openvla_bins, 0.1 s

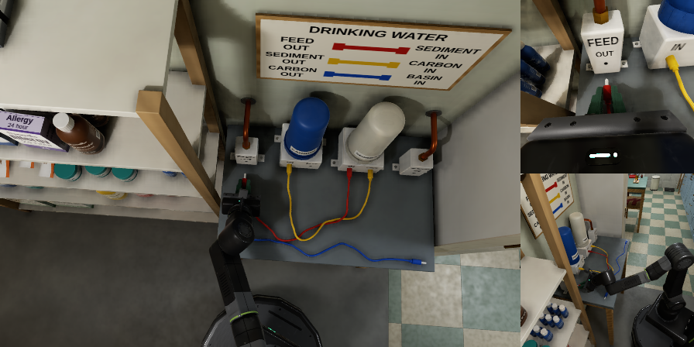R -50 33 1275, 5 -62 79, 100 7 -2, 14. Base. Camera 1295, 0 -23 -97

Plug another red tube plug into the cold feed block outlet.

129 122 129 128 128 128 0 128 128 128
